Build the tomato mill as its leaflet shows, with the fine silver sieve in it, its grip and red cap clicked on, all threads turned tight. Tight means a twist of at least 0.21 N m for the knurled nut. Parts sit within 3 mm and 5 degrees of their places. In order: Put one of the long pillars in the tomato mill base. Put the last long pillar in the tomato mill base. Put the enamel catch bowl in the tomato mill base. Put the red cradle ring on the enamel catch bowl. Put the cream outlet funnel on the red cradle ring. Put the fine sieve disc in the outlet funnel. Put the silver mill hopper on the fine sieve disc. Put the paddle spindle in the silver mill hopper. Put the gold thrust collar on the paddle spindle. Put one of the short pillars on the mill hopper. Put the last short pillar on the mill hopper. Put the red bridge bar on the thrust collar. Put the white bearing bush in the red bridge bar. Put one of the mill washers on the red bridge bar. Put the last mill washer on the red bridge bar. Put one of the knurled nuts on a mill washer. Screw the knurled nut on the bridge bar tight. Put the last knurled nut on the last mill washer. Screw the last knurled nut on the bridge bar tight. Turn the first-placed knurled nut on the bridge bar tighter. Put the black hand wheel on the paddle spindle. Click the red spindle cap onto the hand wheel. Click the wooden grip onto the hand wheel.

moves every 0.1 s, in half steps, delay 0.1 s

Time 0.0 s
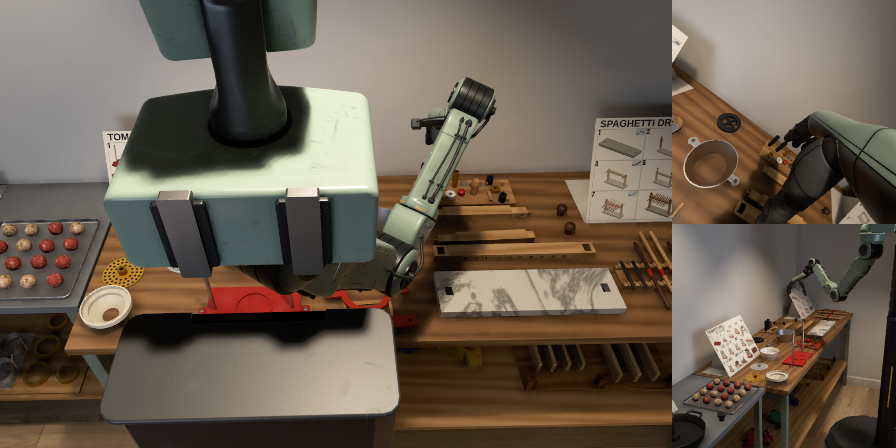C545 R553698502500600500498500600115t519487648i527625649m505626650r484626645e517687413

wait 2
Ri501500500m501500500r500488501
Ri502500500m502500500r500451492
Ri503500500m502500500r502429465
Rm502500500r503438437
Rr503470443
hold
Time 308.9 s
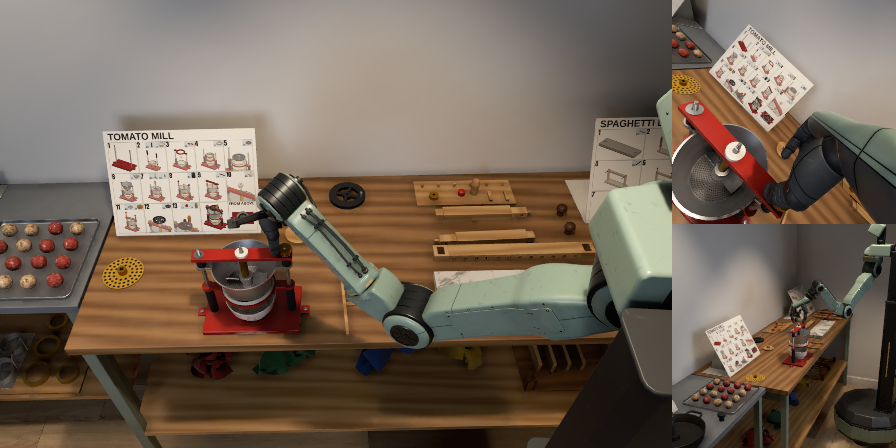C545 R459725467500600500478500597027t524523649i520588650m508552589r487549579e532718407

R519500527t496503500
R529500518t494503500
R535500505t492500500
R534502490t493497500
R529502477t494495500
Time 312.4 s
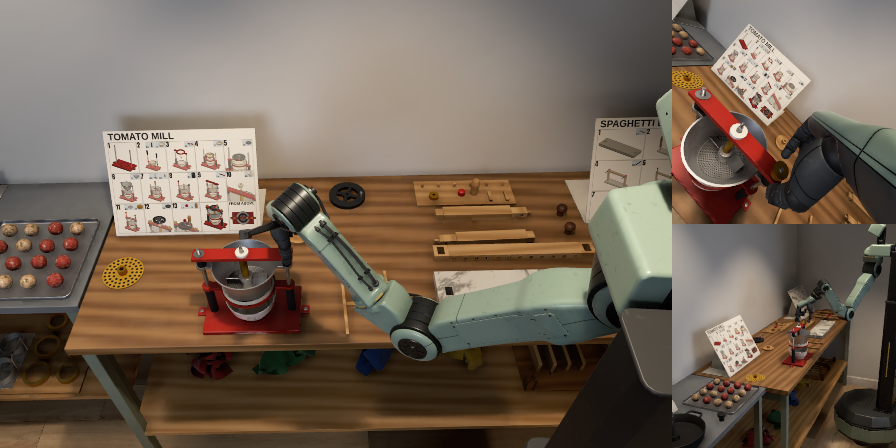C545 R465724458500600500478500597028t520523649i520588650m508552589r487549580e535724403

R500478500
R500480500
R500488500
R500496500
hold
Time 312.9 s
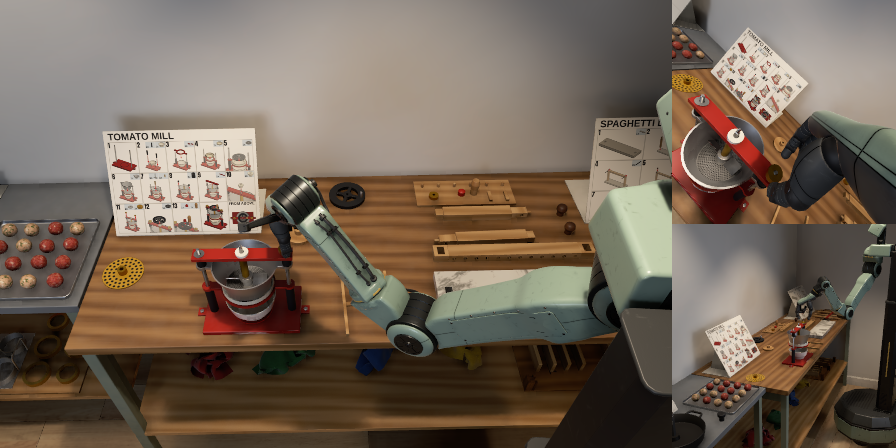C545 R465720458500600500478500597026t520524649i520588650m508552589r487549579e533722404

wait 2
Rt500499500i500501500m500500501
Rt499492502i501510502m499502508
Rt499480502i503522502m498512536
Rt500473501i507531500m497544556
Rt501472497i509526497m499567549
Rt501480497i508516497m502561525
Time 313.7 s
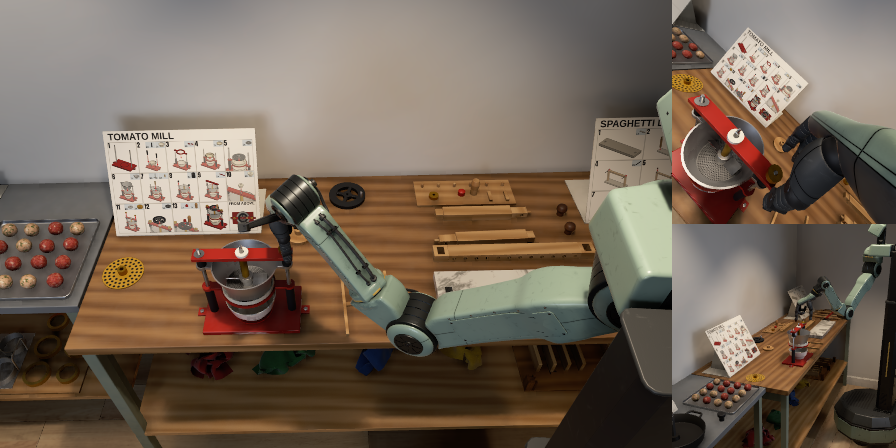C545 R465720458500600500478500597074t519502651i525615652m506575637r487549579e533722404

Rm503532503
Rm502513500
hold
hold
hold
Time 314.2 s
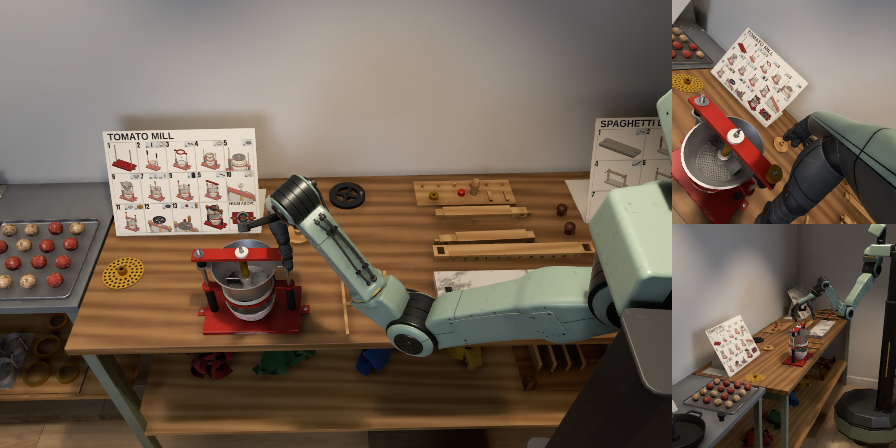C545 R465720458500600500478500597115t520487647i531624650m508626650r487549579e533722404

hold
R516496515t499504501i500499500m500499500
R532494532500498500500t499510502i500496501m500496500
R554504554500496500500t500513501i500493500m500492499
R569516569500496500500t500513501i500494499m500490500
R575522576500496500500t500511500i500494499m500489500
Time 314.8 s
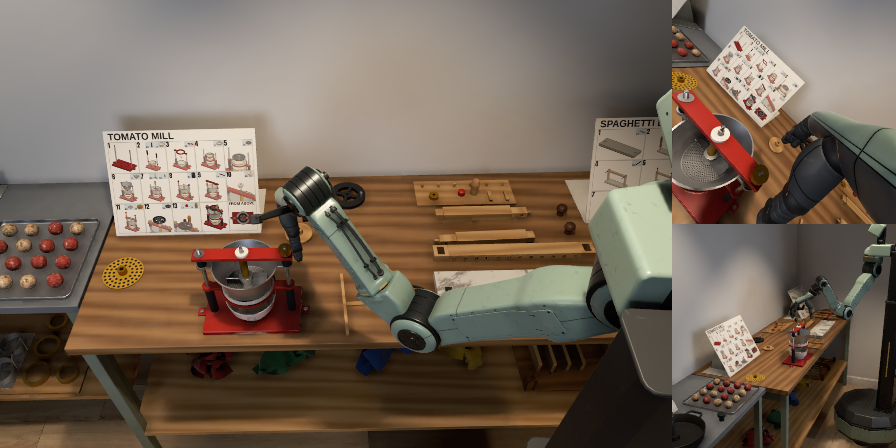C545 R474720467500600500476500597101t520498649i530617651m508620650r487549579e540725410

R575522576500496500500t500510500i500493499m500489500
R576522574500496500500t500511500i500491500m500489500
R576520574500494500500t500511500i500490500m500489500
R575522576t500510500i500489500m500489500
R575522576500496500500t500509500i500489500m500489500
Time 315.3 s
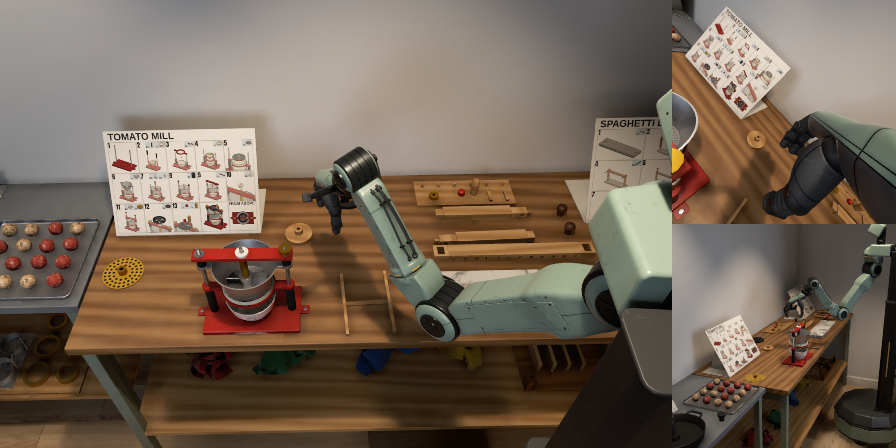C545 R495726488500600500471500596070t519514649i530604650m508603650r487549580e554730419

R575522576502496501500t500508500i500489500m500489500
R575522576502496501500t500497500i500499500m500499500
R576522574501496498500t500502500i500498500m500498500r500500499
R576520574501496498500t500499500i500498500m500498500r500499500
R573520575502496501500t500504500i500495500m500495500
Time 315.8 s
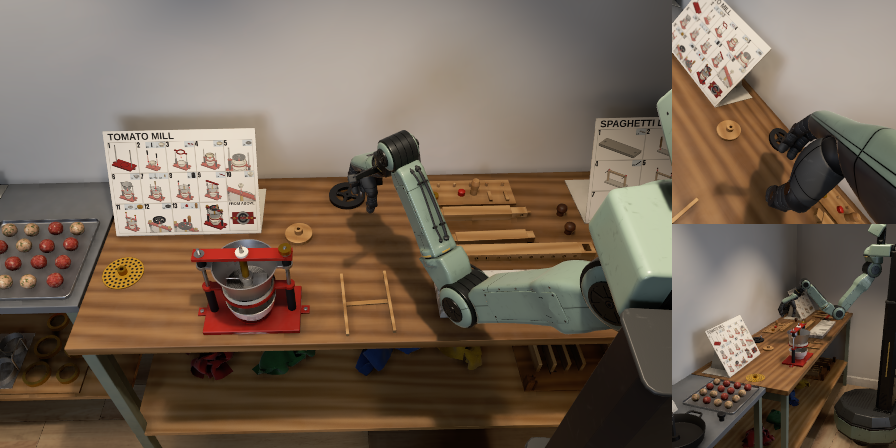C545 R517733509500600499467501594056t519519649i530595650m508594650r487549579e567731428

R573522575502496501500t500500499i500499500m500499500r500500501
R574524573502494501500t500507499i500497499m500498499r500500499
R574528573t500501500i500498500m500499500r500501500
R570534572502496501500t500502500i500498500
R567540568502496501500t500506499i500495499m500495499r500500498
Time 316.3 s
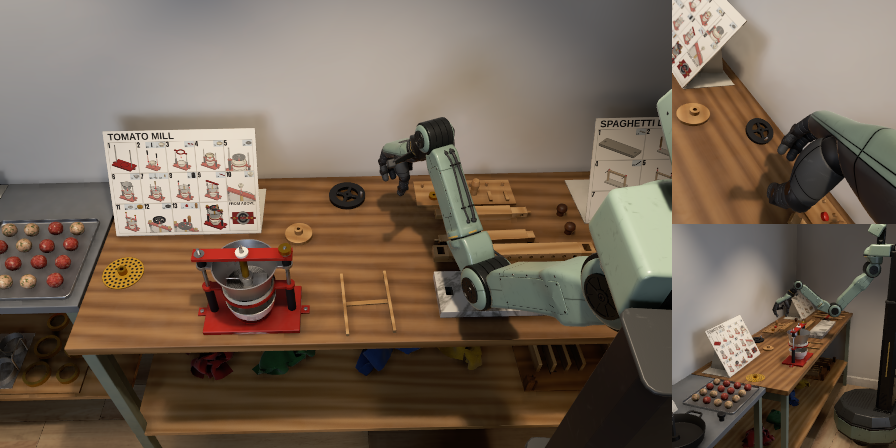C545 R535739528500600500463500593046t520524648i530590650m508590649r487548579e577729435

R564550565502496501500t500501500i500499500m500499500r500500501
R561558562t500499500
R560564561503496499500
R558568558
R557570557502498501500
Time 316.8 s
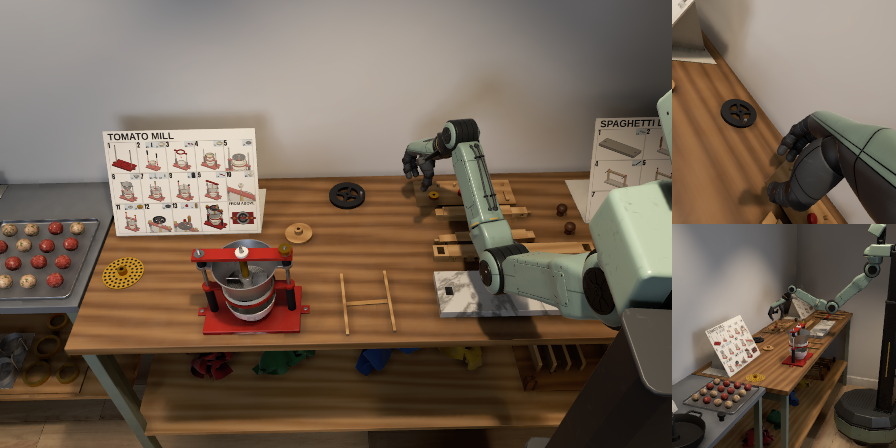C545 R555756548500600499458501591045t519524648i530588650m508588650r487549580e588725443

R555566557502496501500
R543552543
R529536529
R514518514
R502506505
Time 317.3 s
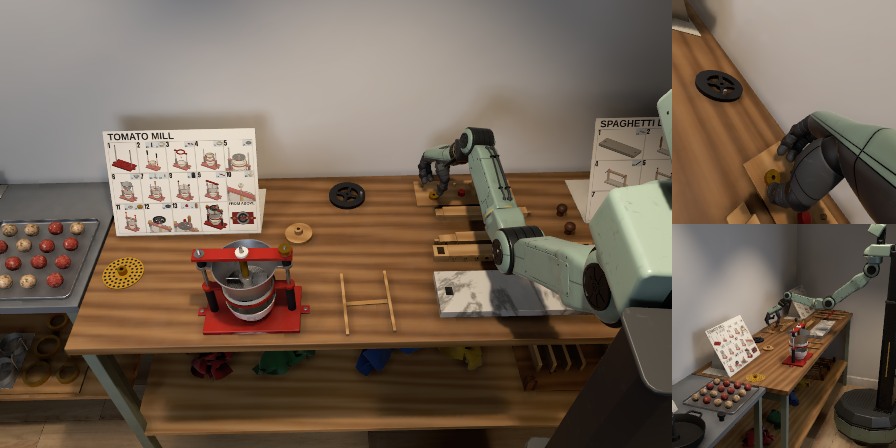C545 R567770559500600499457501590045t519524648i530588650m508588650r487549580e593719449

hold
R500500500
hold
hold
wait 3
R501516498500498500500
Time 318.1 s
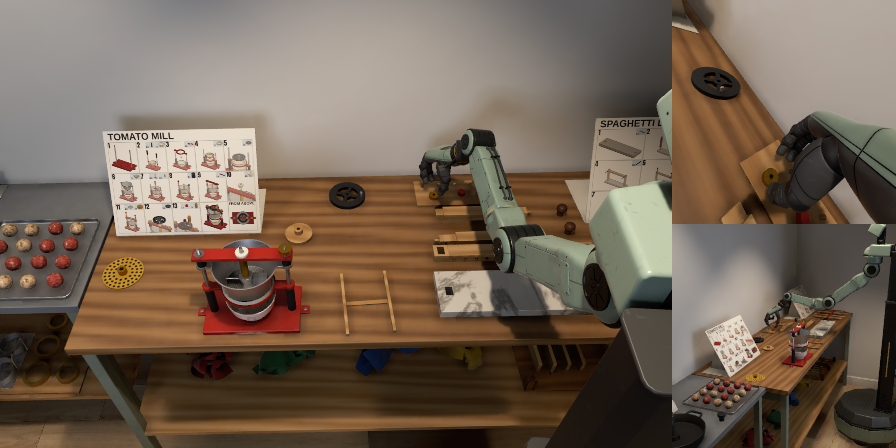C545 R568770560500600500457500590045t519524648i530588650m508588650r487549580e593719449

R503532499
R503536499
R500530500
R500524500
R500516500
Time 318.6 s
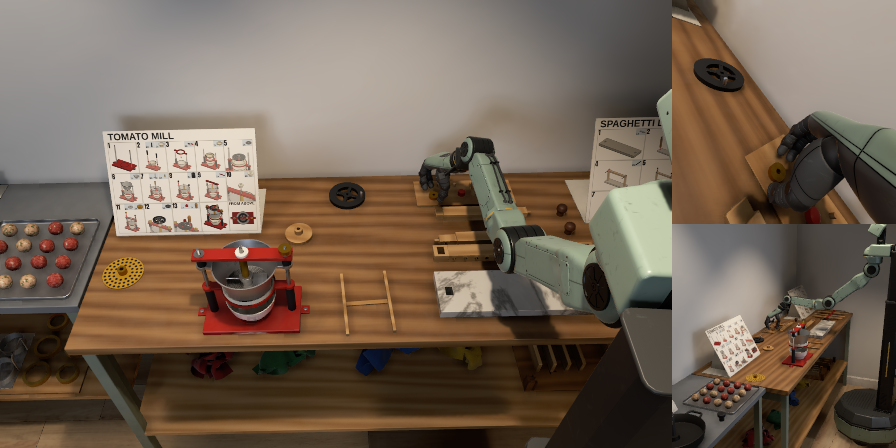C545 R568778559500600500456500590045t519524648i530588650m508588650r487549580e594719449

hold
hold
hold
Rt500503500i500496500m500497500
Rt500504500i500495500m500495500
Ri500495500
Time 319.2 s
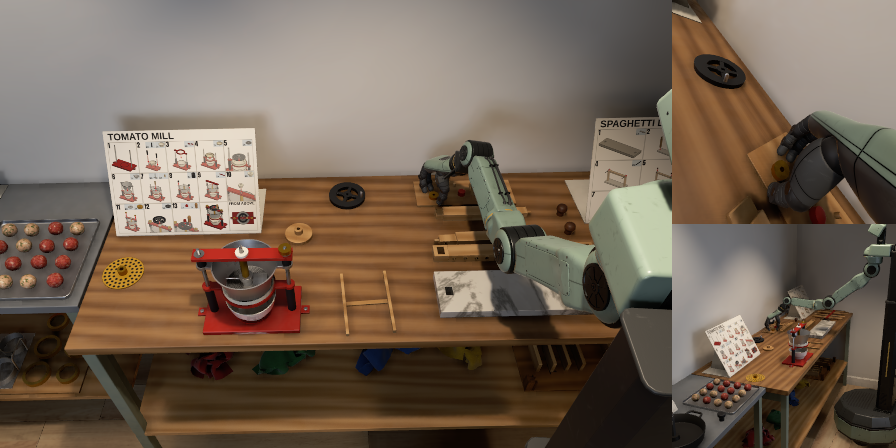C545 R568779560500600500456500590041t520526648i530585650m508586650r487549580e594719449

Rt500503500i500495500m500495500
Rt500503500i500495500m500495500
Rt500503500i500495500
Rt500503500i500495500m500495500
R500502500t500504500i500495500m500495500
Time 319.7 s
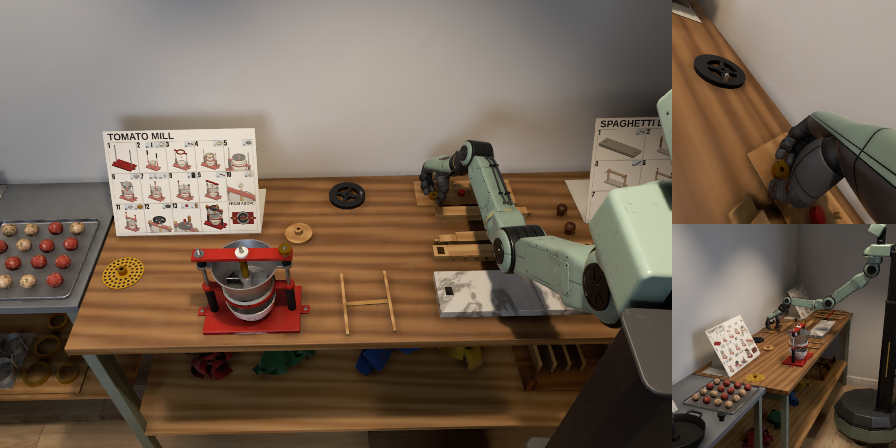C545 R568779559500600500456500590029t520530648i530578650m508579650r487549580e594719449

Ri500495500
Rt500504500i500495500m500495500
Rt500504500i500494500m500495500
Rt500501500i500498500m500499500
Rt500507499i500497499m500499499r500500498
Rt501513497i499495498m500496498r500500496
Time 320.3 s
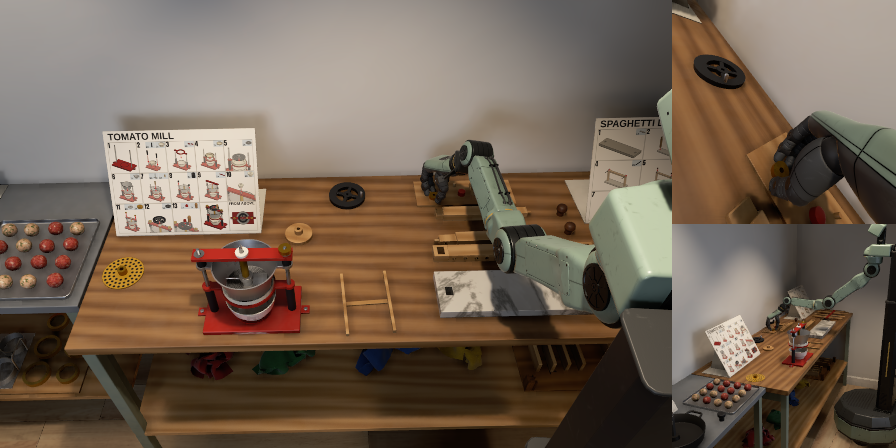C545 R568779560500600500456500590023t520532649i531573651m508574650r487549580e594719449

Rt501516496i499493497m500494497
Rr500500496
R491494494500498500500t501516496i499491497m499492497r500500497
R478480485500496500500r500500497
R457470472500490500500r500500497
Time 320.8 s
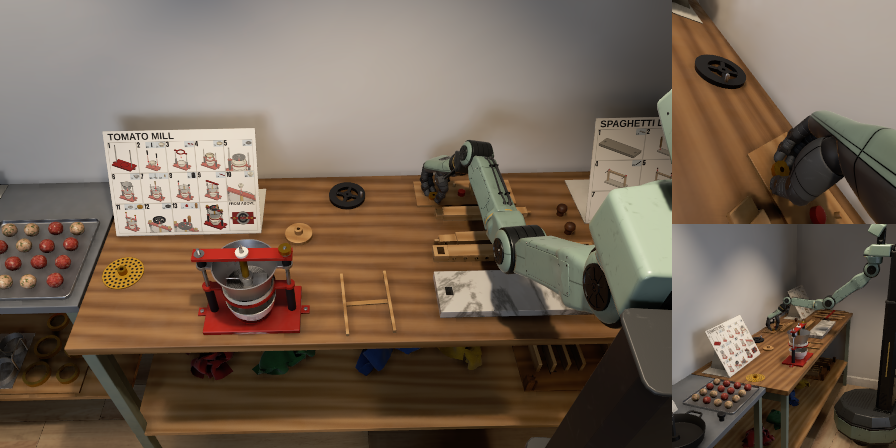C545 R567779558500600500455500589020t519534648i531573650m508574649r487549574e593721447

R434464456500484500500t502516496r500501497
R419464444500482500500
R416464442500480500500r500501497
R415464444498480499500
R415464444497480501500r500501497
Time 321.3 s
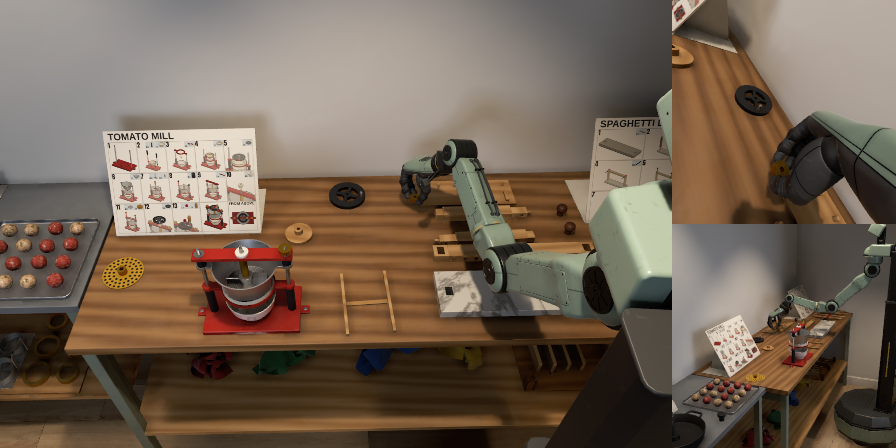C545 R547769545500600501441499581019t519534649i532572650m507573649r487550570e585727440

R414464441497480501500
R416464442498480499500
R416464442498480499500
R416464442497480501500
R416464442499480502500
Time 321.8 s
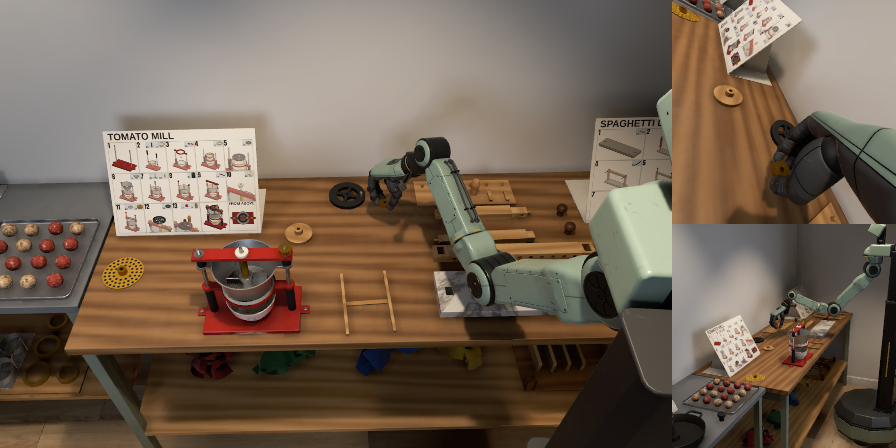C545 R523759529501600500427500569019t519534649i532572650m507573649r487551568e576728435

R415462444499480502500
R416464442497480501500
R416464442498480499500
R415464444500480500500
R415462444499480502500
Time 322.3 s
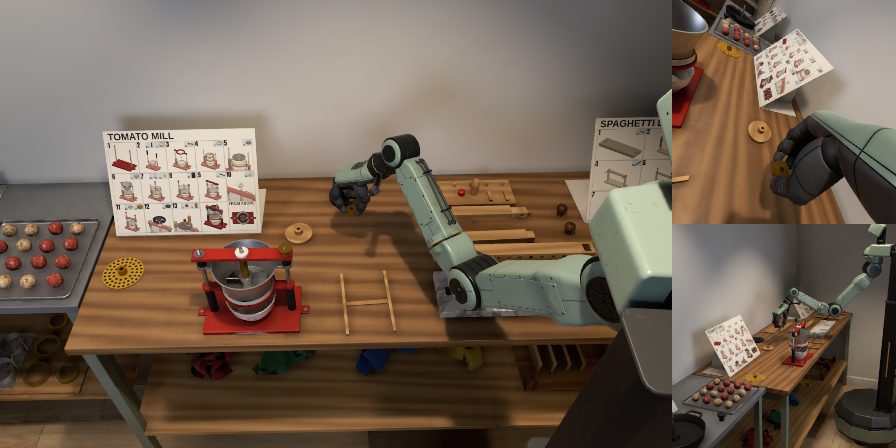C545 R499749513501600500415500553019t519534649i532572650m507573649r487551568e565726433

R416464442499480502500
R417464443500480500500
R417464443500480500500
R416464442497480501500
R416464442497480501500
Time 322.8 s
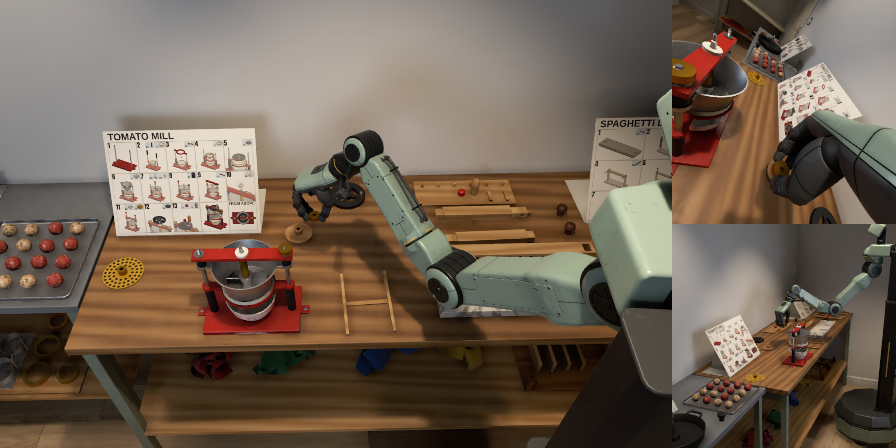C545 R475739497500600500407500536019t519534649i532572650m507573649r487551568e552720431

R417464443500480500500
R417464443500480500500
R417464443499480502500t503516496i498490497r500501499
R417464443499480502500
R417464443499480502500
